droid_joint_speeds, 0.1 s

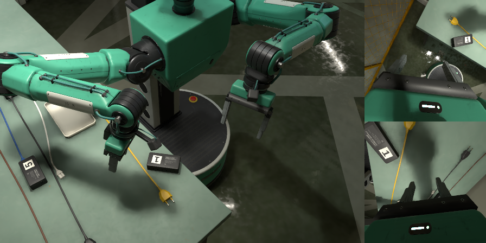R joints 21 115 -1 121 112 -106 -3, 347 -506 141, -9 -22 -97, 49 -86 15, 56. L joints 112 0 -78 82 104 -83 15, 515 -197 187, 13 -35 -93, -94 -34 -1, 98. Torso joints 375. Camera 848 -729 994, -45 41 -79, 67 75 1

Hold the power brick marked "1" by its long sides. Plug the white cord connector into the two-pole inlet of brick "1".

[0.63, 0.26, -0.72, -0.07, 0.05, 0.07, -0.09, 0.49, -0.01, 0.00, -0.01, 0.01, -0.01, 0.01, 0.00, 0.11, 0.006]
